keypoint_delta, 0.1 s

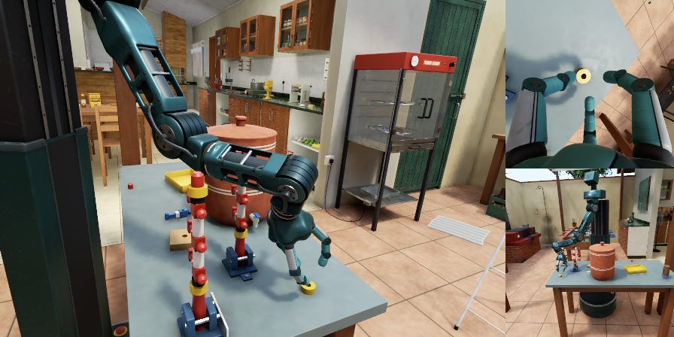R 136 392 553, 41 91 6, 58 -21 -79, 49, tips 0 -33 153, 29 17 153, -28 16 153. Base. Camera 456, 1 30 95, 100 -4 0

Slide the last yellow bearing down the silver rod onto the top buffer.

R498502501500501504503499495t500500500i500500500m500500500 B500500500
